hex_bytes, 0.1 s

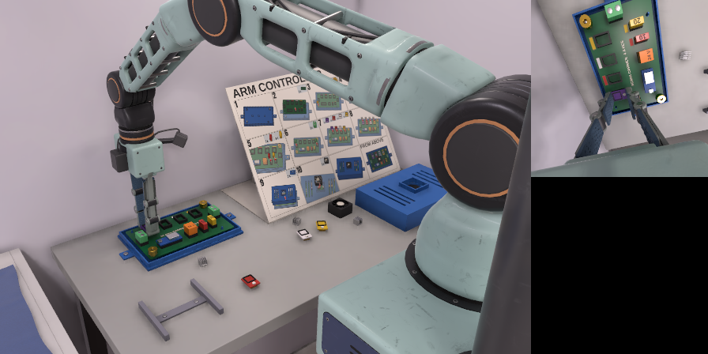R -246 557 915, -1 100 0, 58 0 -81, 29. Base. Camera 598, -1 45 89, 100 1 0

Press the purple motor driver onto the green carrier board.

800800800800800800FFF800800800
